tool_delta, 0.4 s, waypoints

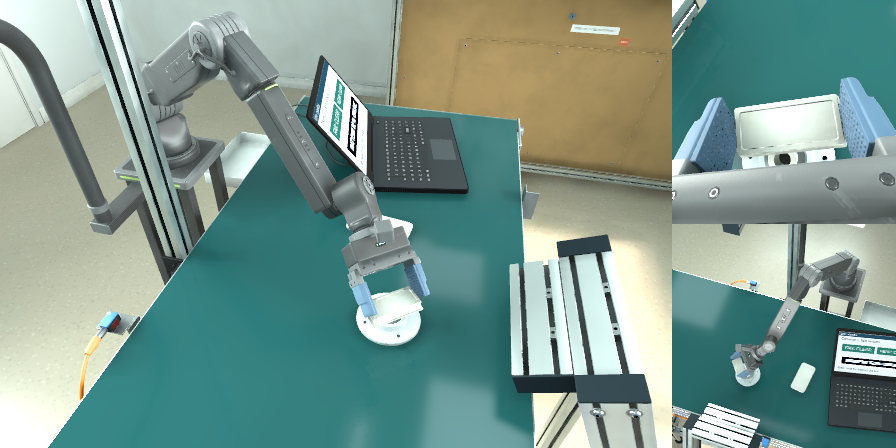R 86 559 471, 33 59 -74, -91 0 -41, 81. Camera 655, -1 65 76, 100 1 0

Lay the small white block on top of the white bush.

R479489461510500493490
